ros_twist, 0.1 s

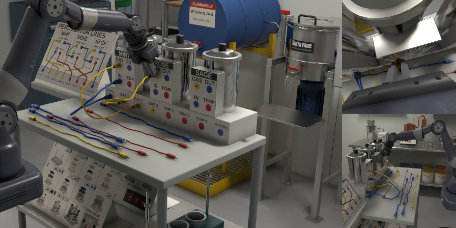R 693 -19 192, 50 0 -87, -1 -100 -1, 13. Base. Camera -716 -1407 703, 70 64 -32, 68 -73 2

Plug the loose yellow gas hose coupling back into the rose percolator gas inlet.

twist: {linear: {x: 0.015, y: 0.000, z: 0.005}, angular: {x: -0.02, y: 0.08, z: 0.01}}
gripper: {position: 0.000}
cmd_vel: {linear: {x: 0.000, y: 0.000}, angular: {z: 0.00}}
